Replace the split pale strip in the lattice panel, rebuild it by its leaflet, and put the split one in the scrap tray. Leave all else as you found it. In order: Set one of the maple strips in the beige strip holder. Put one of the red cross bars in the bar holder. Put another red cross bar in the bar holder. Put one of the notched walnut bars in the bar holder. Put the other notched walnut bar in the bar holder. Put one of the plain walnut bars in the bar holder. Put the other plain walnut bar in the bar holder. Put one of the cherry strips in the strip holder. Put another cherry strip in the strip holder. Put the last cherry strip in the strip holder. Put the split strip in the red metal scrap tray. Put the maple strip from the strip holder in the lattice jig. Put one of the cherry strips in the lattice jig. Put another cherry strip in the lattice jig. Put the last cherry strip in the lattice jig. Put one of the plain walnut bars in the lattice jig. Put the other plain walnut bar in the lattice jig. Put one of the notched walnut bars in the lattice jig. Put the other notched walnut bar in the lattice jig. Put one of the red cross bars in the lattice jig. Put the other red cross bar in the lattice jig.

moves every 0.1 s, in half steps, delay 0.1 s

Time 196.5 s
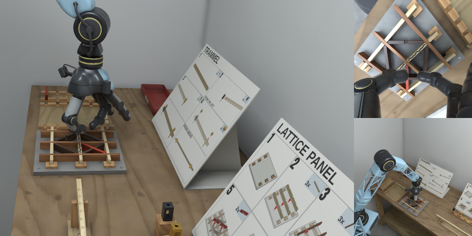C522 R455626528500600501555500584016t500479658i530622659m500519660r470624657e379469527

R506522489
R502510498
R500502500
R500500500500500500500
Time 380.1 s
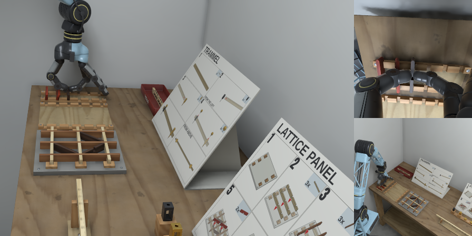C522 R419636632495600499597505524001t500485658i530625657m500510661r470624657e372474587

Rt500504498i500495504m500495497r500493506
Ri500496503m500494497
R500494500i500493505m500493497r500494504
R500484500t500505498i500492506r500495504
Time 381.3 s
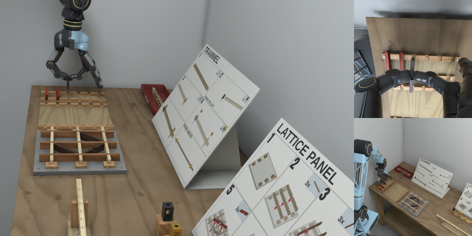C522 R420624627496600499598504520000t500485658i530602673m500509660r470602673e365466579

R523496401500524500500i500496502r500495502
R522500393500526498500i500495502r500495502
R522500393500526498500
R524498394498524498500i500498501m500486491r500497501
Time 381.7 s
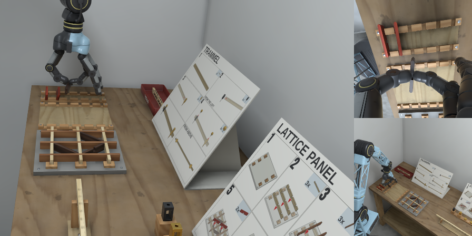C522 R425623605497600501600503502000t500486658i530596675m500509661r470597675e364463570

R524500394498524498500
R522500395500526498500
R520500393500526498500
R524500392498524498500
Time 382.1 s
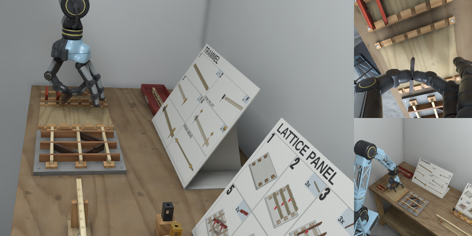C522 R429623586498600501599503486000t500486658i530595676m500509661r470595676e364462564

R522500395498524498500
R522500395498526498500
R522500395498526498500e511500459
R524500394498524498500e513502459
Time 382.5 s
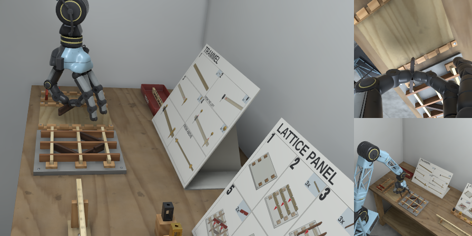C522 R434623562499600501594501467000t500486658i530595676m500509661r470595676e366461556

R521502401498522498500e515504467
R517508414498520498500e518508475
R513516437498516498500e521510482
R508524464e523512492
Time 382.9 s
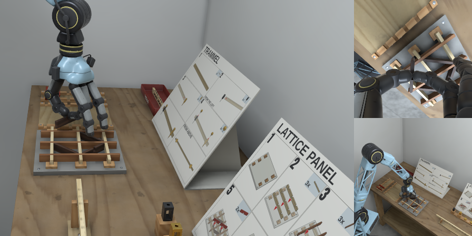C522 R439624541500600500588500452000t500486658i530595676m500509661r470595676e370462548

R504522487500504498500e520510499
hold
R500500500500500500500
hold
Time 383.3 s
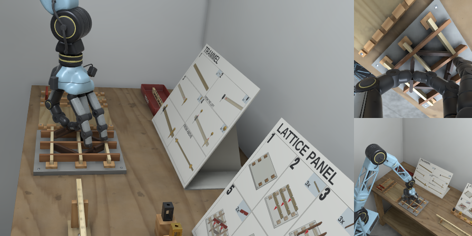C522 R440628537500600500585500448000t500486658i530595676m500509661r470595676e374464546

hold
Ri500509496r500509496
R500500500
Ri500509495r500509496
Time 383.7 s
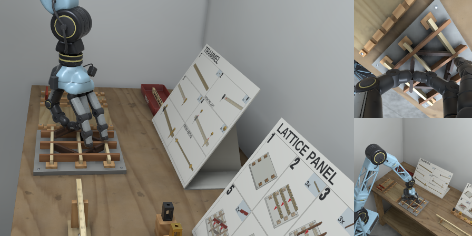C522 R440628537500600500585500448000t500486658i530599674m500509661r470599674e374464546

Ri500508495r500508495
Ri500508495r500508495
Ri500508495r500508495
Ri500508494r500508495
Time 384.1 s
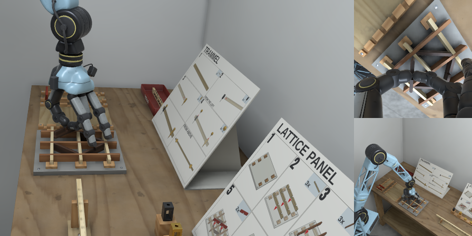C522 R440628537500600500585500448000t500486658i530610668m500509661r470609668e374464546

Ri500508494r500508494
hold
hold
R500502500493500505500
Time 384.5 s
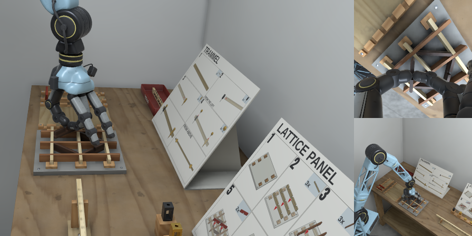C522 R440628537500600500585500448000t500486658i530618662m500509661r470618662e374464546

R500504498485498509500
R500508500487498508500
R498510500
R500508500
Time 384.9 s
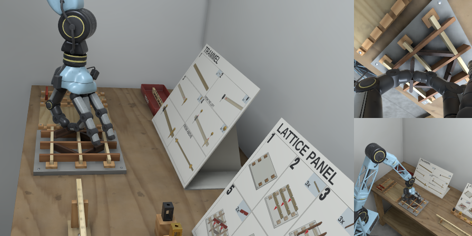C522 R440629536495600493586500449000t500486658i530618662m500509661r470618662e376466552

R503506504
R503504506
R501502504502500498500
R500502500506500497500
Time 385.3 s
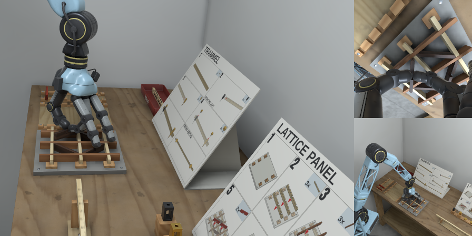C522 R440630537496600493586500449000t500486658i530618662m500509661r470618662e377467552

R500504498509500494500
R499506496509500494500
R497506496507500495500
R498508498506502497500
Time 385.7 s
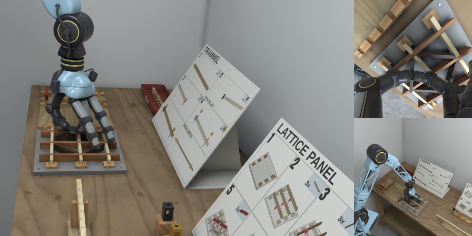C522 R440631537499600498586500449000t500486658i530618662m500509661r470618662e377466548

R500508498
R500510500
R500512500
R500510498
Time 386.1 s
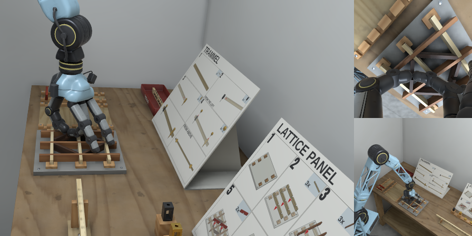C522 R440633537500600500586500448000t500486658i530618662m500509661r470618662e378467546

R500508498
Ri500507494r500505496
R500506500r500506495
Ri500507494r500507494
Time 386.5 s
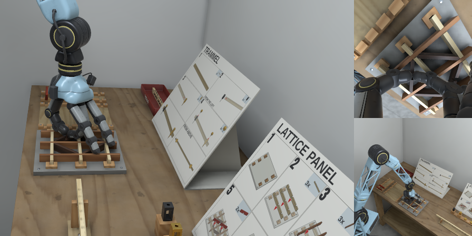C522 R440634536501600500586499448000t500486658i530622659m500509661r470621659e378467546

Rr500506495
Rt500507496i500501499m500489493r500503498
Rt500502499i500499501m500496498r500498502
Rt500499500i500498502m500501500
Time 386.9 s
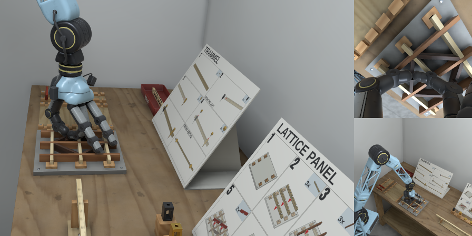C522 R440635536500600500585500448000t500486658i530626655m500509661r470627654e379468546

hold
R498500500t500498500r500498501
Rt500498500m500502500r500500499
Rt500496500m500504500r500499501
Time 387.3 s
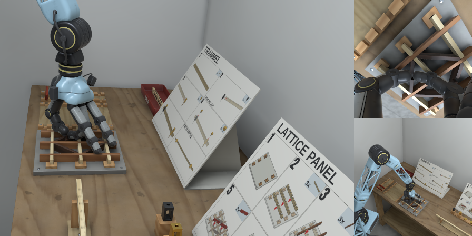C522 R440635536500600500585500448003t500484658i530625657m500510661r470624656e379468546

Rt500494500m500508500
hold
Rt500496500
Rt500497500m500503500
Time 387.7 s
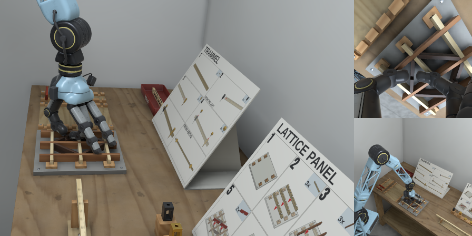C522 R440634536500600500585500448015t500479658i530625657m500517660r470625657e379468546

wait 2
Rm500502500
R500498500
R500486500
R499474504500498500500t500500501m500499500
R492460524500494500500t500501500m500499500
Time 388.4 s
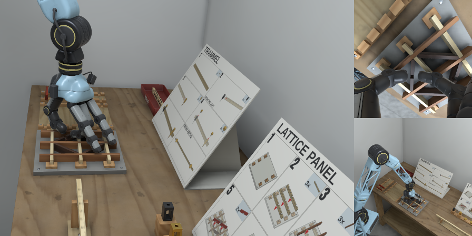C522 R440633536500600500586500448019t500478658i530625657m500520660r470624657e378467546

R486456549500488500500t500502500
R477470577500482500500
R470488595500476500500
R469496603500474500500
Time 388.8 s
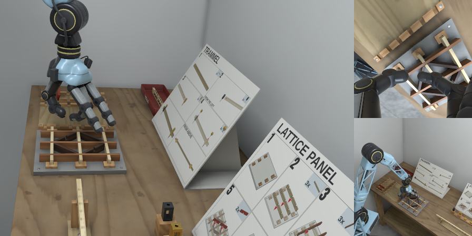C522 R435625551500600500592500460016t500479658i530625657m500519660r470624657e368462552

R468498605500474500500
R466500605500476500500
R468500605500476502500
R468500605500474502500
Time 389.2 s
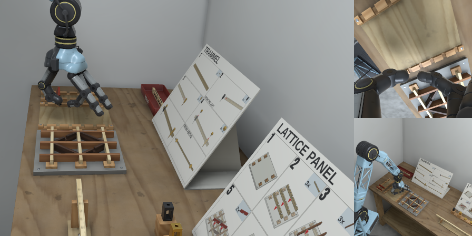C522 R429625571501600500597499475016t500479658i530625657m500519660r470624657e365461558

R467500603502474500500
R467500603502476500500
R467500603500476500500
R470500605500474500500
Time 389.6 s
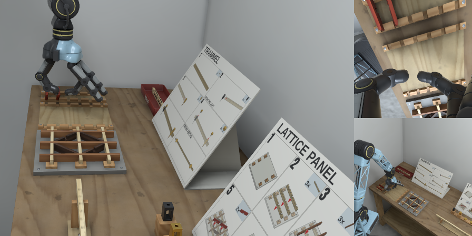C522 R422625594500600500600500494016t500479658i530625657m500519660r470624657e361461566

R468500605502474500500
R467500603502476502500
R469502601502476502500
R473510590500478500500
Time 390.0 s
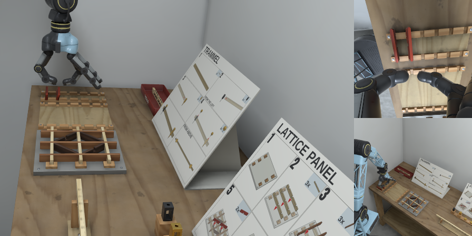C522 R414625619500600500599500515016t500479658i530625657m500519660r470624657e359463577

R476518573500482500500
R485528543502490500500
R495530517502496500500
R500518502
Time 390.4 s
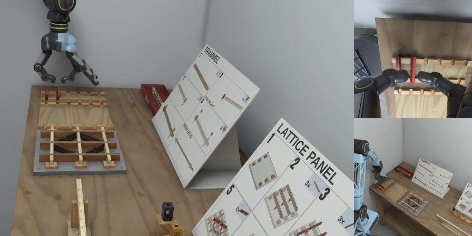C522 R411630629500600499597500524016t500479658i530625657m500519660r470624657e361466583

hold
R500500498
hold
hold
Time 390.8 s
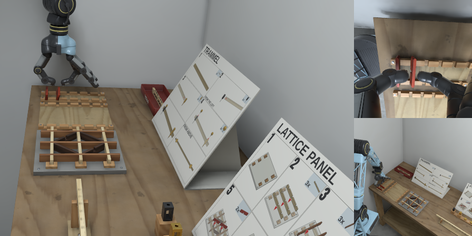C522 R411631629500600500597500524016t500479658i530625657m500519660r470624657e362467585

hold
R504506499499500504500
R508516501499500508500
R509526503499502508500
R504526501499502506500
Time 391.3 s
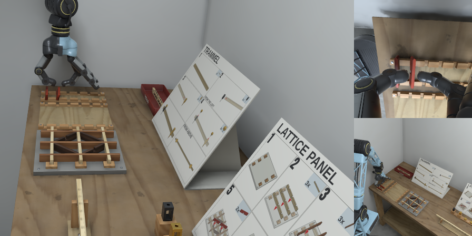C522 R412633630498600499597503524016t500479658i530625657m500519660r470624657e365469585

R498516498
R493506497
R491500497
hold
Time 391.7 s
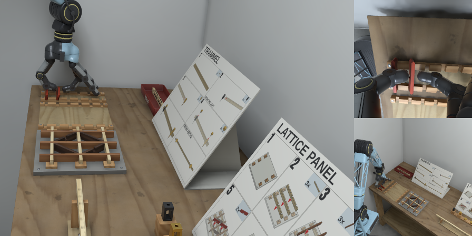C522 R411637629495600499597505523016t500479658i530625657m500519660r470624657e368471586

hold
hold
hold
Rt500503500m500496500
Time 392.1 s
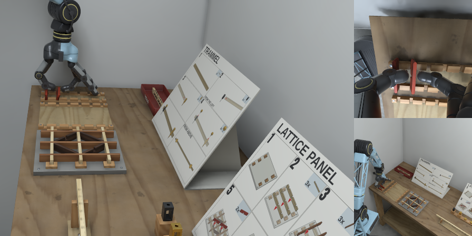C522 R411637629495600499597505523016t500479658i530625657m500519660r470624657e368471586

Rt500504500m500495500
Rt500504500m500495500
Rt500504500m500495500
Rt500504500m500495500
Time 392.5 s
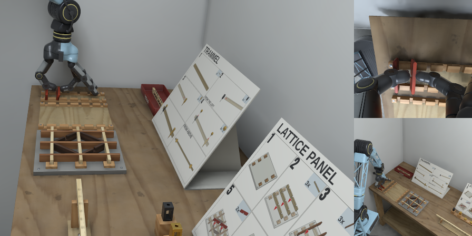C522 R411637629495600499597505523009t500483658i530625657m500515660r470624657e368471586

Rt500504500m500495500
Rt500504500m500495500
Rt500501499i500499501m500497498
Rt500502498i500495504m500495497r500496504
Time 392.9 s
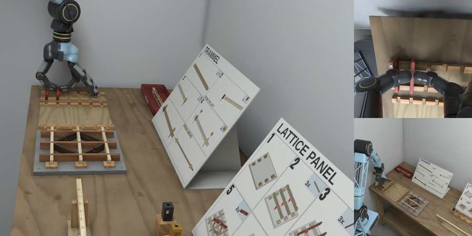C522 R411636629495600499597505523002t500486659i530625657m500511661r470624657e368471586

Rt500504497i500494505m500493496r500493506
Ri500494505m500495498
Ri500493505m500494497r500497503
R500494500i500493505m500493497r500496503
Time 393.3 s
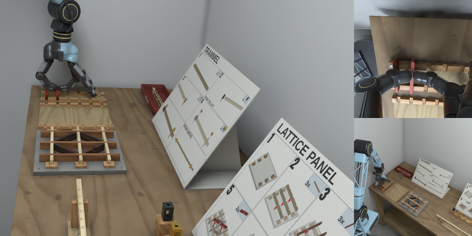C522 R411636629495600499597505523001t500486658i530619662m500510660r470618663e368471586

R500484500t500505497i500493505r500495503
R500476500i500494504m500492496r500495503
R500470500t500506497i500494504m500491495r500494504
R502470500i500494504r500493505
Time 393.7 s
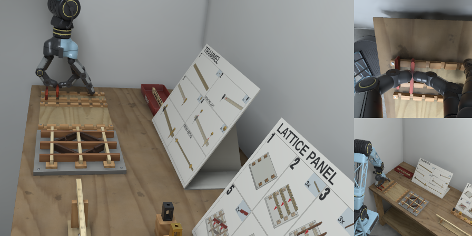C522 R411633629495600499597505523001t500486658i530610668m500510660r470613666e366469585

R500470500t500507496i500495503m500490494r500492505
R503468491500498500500i500495503m500489494r500493504
R510466478500494500500t500508495i500495503m500488493r500495503
R520470454500490500500i500495503m500487493r500495503
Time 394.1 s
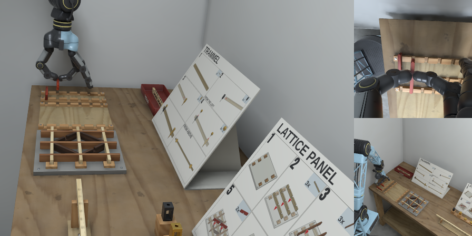C522 R411626628495600499597505524001t500486658i530604672m500510660r470604671e363466582

R530484430500486500500t500509495i500495503m500487492r500494503
R537494412500482500500
R540498406500480500500i500496502m500486492r500496502
R542500403500480498500r500496502
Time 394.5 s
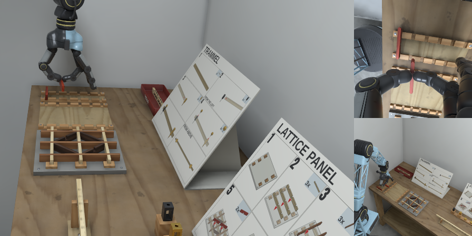C522 R419623610496600499593505537000t500486658i530599675m500510660r470598675e363463570

R542500403500480498500
R542500401500478498500i500498501
R542500401500478498500
R542500403500480498500
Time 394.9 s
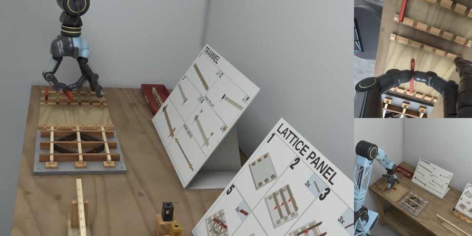C522 R428623589497600499586503552000t500486658i530596676m500510661r470595676e366462560

R542500403500480498500
R542500403500480498500
R542500401500480498500
R542500403500480500500
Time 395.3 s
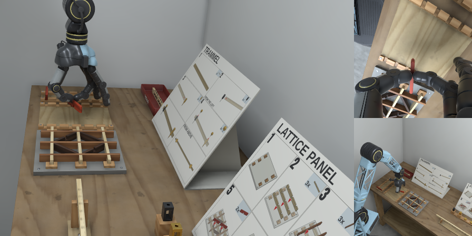C522 R438623568498600499577502564000t500486658i530596676m500510661r470595676e370462549

R542500403500480500500
R542500403500480498500
R542500401500480498500
R542500403500480498500e516512442
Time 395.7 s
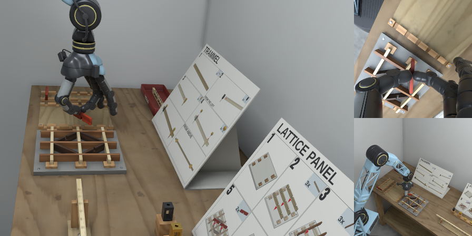C522 R445623550499600500567501574000t500486658i530596676m500510661r470595676e373464541

R542500403500480498500
R539502410500482498500
R533508421500484498500
R525518443500488500500
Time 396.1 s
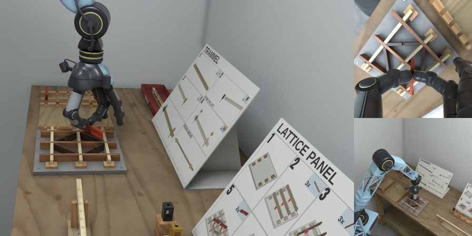C522 R454623530500600500556500583000t500486658i530596676m500510661r470595676e377467529

R515526469500492500500
R506522489
hold
hold
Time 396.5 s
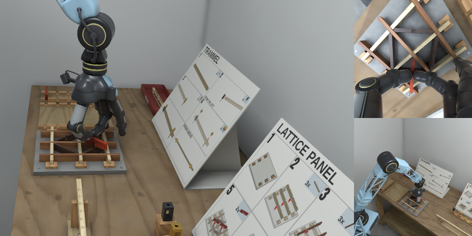C522 R457628523499600500552500586000t500486658i530596676m500510661r470595676e382471523

hold
hold
Ri500509495r500509496
hold
Ri500509495r500509495
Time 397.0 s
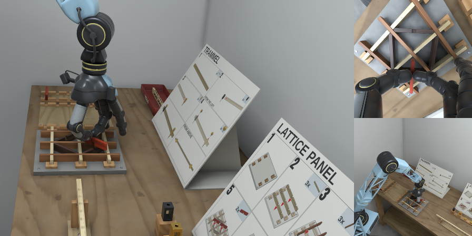C522 R457627523500600500552500585000t500486658i530602673m500510661r470602674e382471524

Ri500508495r500508495
Ri500508495r500508495
Ri500508495r500508495
Ri500508494r500508494
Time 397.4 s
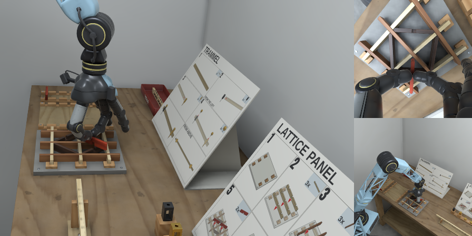C522 R457627523500600500552500585000t500486658i530610668m500510661r470610669e382471524

Ri500508494r500508494
hold
hold
R498502500494500491500
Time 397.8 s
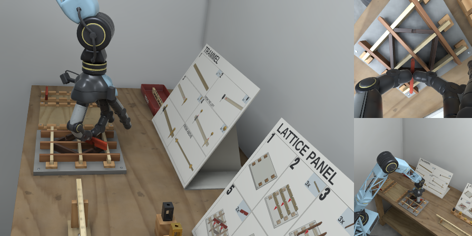C522 R457627523500600500552500585000t500486658i530618662m500510661r470618662e382471524

R498506500491500483500
R496508503492500487500
R498510498
R500508500
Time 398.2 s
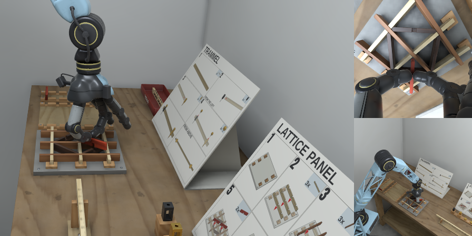C522 R457629523508600495552500585000t500486658i530619662m500510661r470619662e380469528

R496504503
R494502503
R496504503502500502500
R498504500503500506500
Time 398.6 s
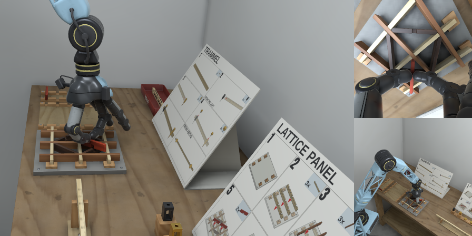C522 R456630524507600496552500585000t500486658i530619662m500510661r470619662e381469528

R500504500506500509500
R502506500506500509500
R502508500506500509500
R502510500
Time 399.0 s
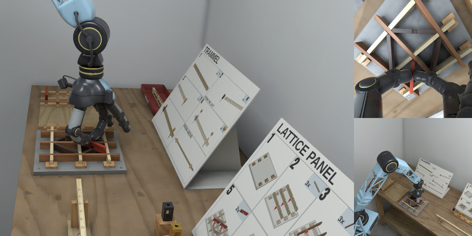C522 R456631524502600499552500585000t500486658i530619662m500510661r470619662e382471525

R502512500
R500510500
R500510500
R500510500
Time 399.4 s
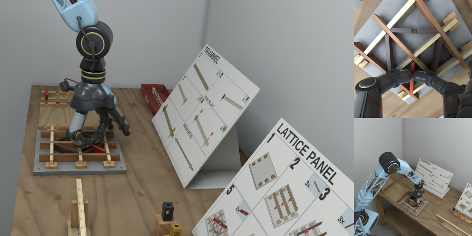C522 R457633524500600500552500585000t500486658i530619662m500510661r470619662e385473524

R500508500
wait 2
Rt500507496i500504497m500489494r500505496
Rt500502499i500501499m500496498r500502499
Rt500499500i500499501m500501500r500499501
hold
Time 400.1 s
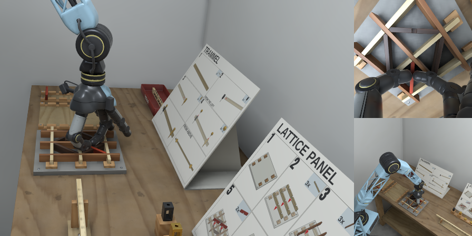C522 R457634523500600500552500585000t500486659i530622660m500510661r470622659e386474523

Rt500498500
Rm500502500
Rt500496500m500504500
Rt500492500i500501499m500508500r500501499
Rt500491500i500503497m500509500r500503497
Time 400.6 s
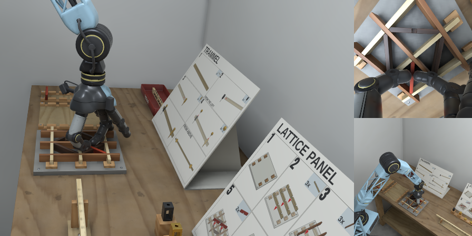C522 R457634523500600500552500585004t500484658i530620661m500511660r470619662e386474523

Rt500492500i500504497m500508500r500504496
Rt500494500i500504497m500506500r500504496
Rm500505500r500503497
hold
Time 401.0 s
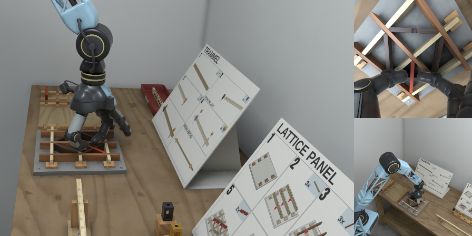C522 R457634523500600500552500585020t500476657i530624657m500519659r470623658e386474523

Rt500498501
R500498500t500499502m500502502
R500488500r500501500
R499474504t500500502m500501502
R490462522500504500500t500502501m500499501
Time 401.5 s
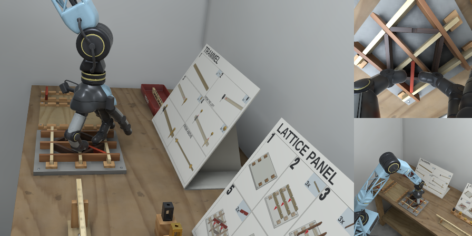C522 R457633523500600500552500585023t500475658i530625657m500521660r470625656e384472524

R477458543500510500500t500504500m500497500
R463472567500514500500m500497499
R456486585500518500500
R451496594500520500500
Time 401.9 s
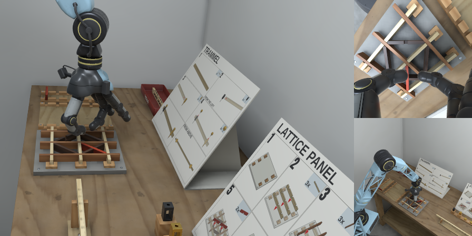C522 R452626532500600500557500582018t500478658i530625657m500519661r470625657e378468529

R449498594500520500500
R449500594500520502500
R451500594502520502500
R451500594502520500500
